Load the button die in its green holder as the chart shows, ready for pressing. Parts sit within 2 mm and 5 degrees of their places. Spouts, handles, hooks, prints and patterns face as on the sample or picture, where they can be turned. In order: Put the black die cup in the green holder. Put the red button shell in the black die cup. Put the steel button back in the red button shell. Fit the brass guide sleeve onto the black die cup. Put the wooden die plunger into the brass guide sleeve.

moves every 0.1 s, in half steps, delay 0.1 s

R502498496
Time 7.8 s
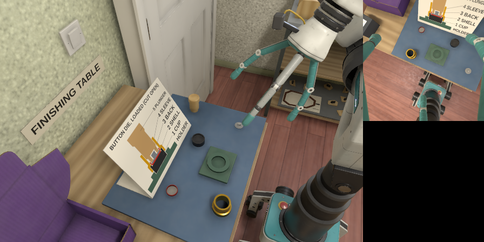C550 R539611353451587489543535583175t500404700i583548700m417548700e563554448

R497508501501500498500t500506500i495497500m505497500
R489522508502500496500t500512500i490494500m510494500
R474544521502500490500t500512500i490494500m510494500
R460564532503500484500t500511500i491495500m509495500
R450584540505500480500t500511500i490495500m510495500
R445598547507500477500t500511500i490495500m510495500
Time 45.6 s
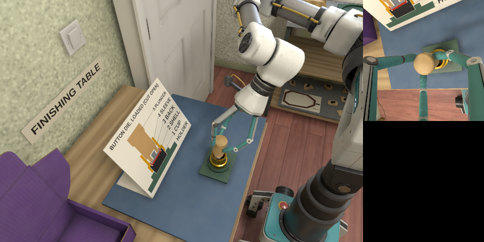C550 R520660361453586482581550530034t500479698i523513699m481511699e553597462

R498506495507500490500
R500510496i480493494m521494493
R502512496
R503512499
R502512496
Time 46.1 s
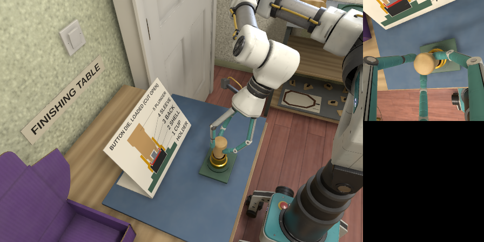C550 R520662361457589485583545532034t500479698i523513699m481511699e551597460

R502512496
R502514496
R501514498
R501514498
R501514498
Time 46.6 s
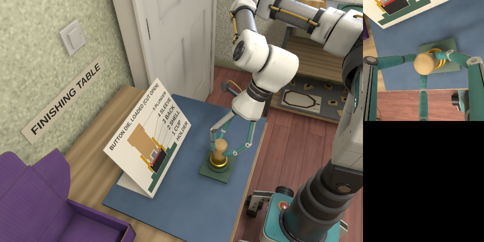C550 R520665361457589485583545532034t500479698i523513699m481511699e550599460

R501512498
R502512496
R502512496t500507499i479493494e503504504
R502512496
hold
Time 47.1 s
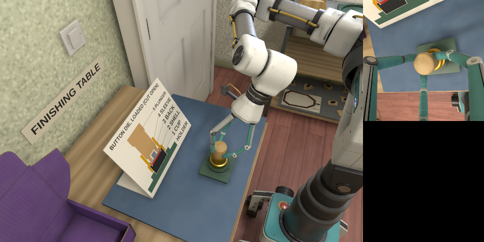C550 R520668361457589485583545532034t500479698i523513699m481511699e550601460

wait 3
Rt500505499i483495495m517496495
Rt500502499i493498498m507498498
Rt500499500i501500500m499500500
Rt500499500i501501500m499501500
Rt500498500i501501500m499501500
Rt500498500i501501500m499501500
Rt500495500i504503500m495503500
Rt500489501i508505500m490506500
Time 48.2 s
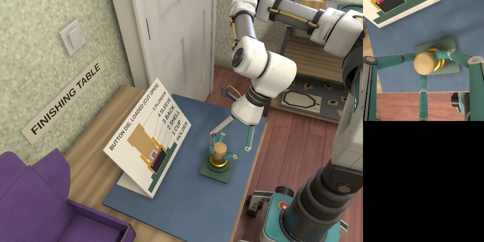C550 R520669361457589485583545532040t500475699i526514699m478512700e550601460

Rt500486501i510506500m488507500
Ri506503500
hold
hold
Rt500499500
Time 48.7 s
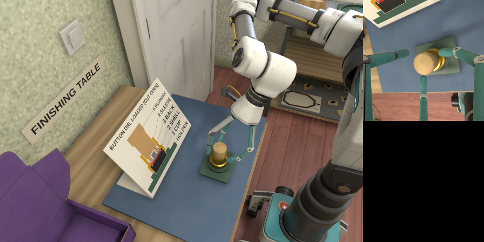C550 R520669361457589485583545532066t500461700i535520699m466520700e550601460

R501484498
R503466499
R511438501
R520418505
R533408509
R544410514
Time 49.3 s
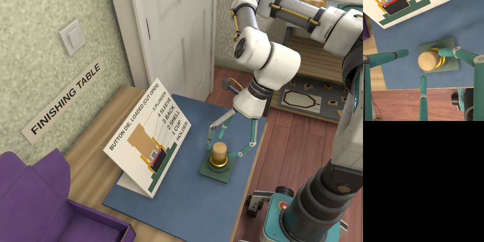C550 R522660361457589485583545531067t500460700i535520699m466520700e552594461

R547426513
R540446510
R524468505e517478510
R513484502
hold
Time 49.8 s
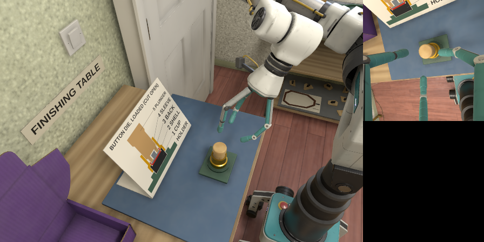C550 R529647364457589485583545532067t500460700i535520699m466520700e556587463

hold
hold
hold
hold
hold
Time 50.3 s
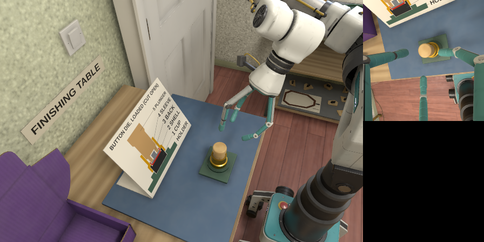C550 R530647364457589485583545532067t500460700i535520699m466520700e556587463

hold
hold
hold
hold
hold
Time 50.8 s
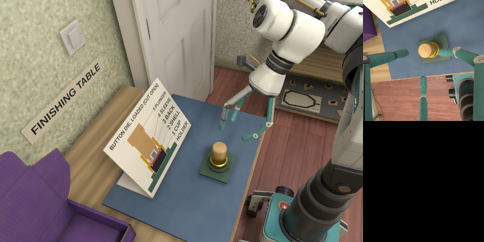C550 R530647364457589485583545532067t500460700i535520699m466520700e556587463

done
